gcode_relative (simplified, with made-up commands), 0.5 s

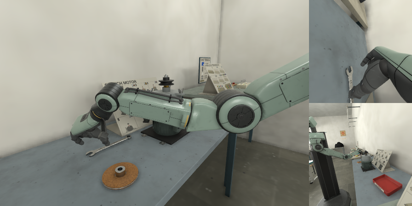R -64 823 53, 46 23 -86, -38 92 4, 59, tips 20 0 150, 20 105 150, 8 52 89, -13 49 80. Base. Camera -434 366 337, 88 42 -24, 42 -91 -4

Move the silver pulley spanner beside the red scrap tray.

G91 G1 X26.1 Y-5.1 Z0.2 A-2.9 B9.1 C-12.5 S37.2
M100 (thumb) -0.6 13.5 -6.0
M100 (index) 2.5 -17.4 -19.3
